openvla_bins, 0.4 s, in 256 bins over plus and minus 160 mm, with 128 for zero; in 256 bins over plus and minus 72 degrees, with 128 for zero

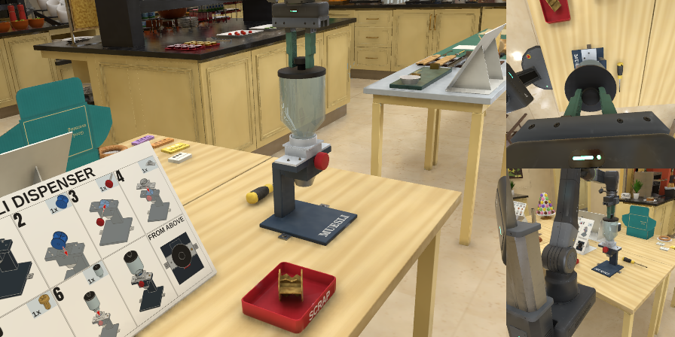R 103 -228 1076, 6 93 37, -81 -17 56, 31. Base. Camera 1325, -6 -93 -36

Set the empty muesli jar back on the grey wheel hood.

128 132 130 128 128 128 127 128 128 128
